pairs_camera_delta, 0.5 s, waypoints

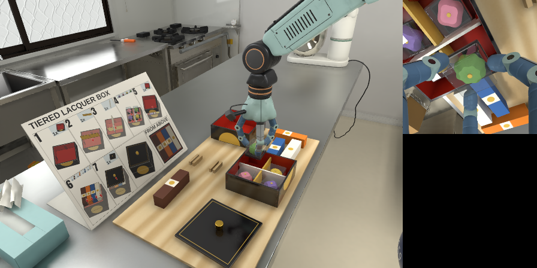R 157 30 811, 4 87 49, 5 -49 87, 50, tips 0 -34 147, 27 15 146, -29 18 146. Base. Camera 553, -4 -87 -50

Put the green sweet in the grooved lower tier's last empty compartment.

position x=+2 y=+20 z=+7 rotation rx=+0.3 ry=+1.3 rz=+0.4 grip=-15 thumb thumb_x=+0 thumb_y=+7 thumb_z=-2 index index_x=-4 index_y=-2 index_z=+0 middle middle_x=+6 middle_y=-8 middle_z=-2 | base forward=+0 left=+0 turn_left=+0.0
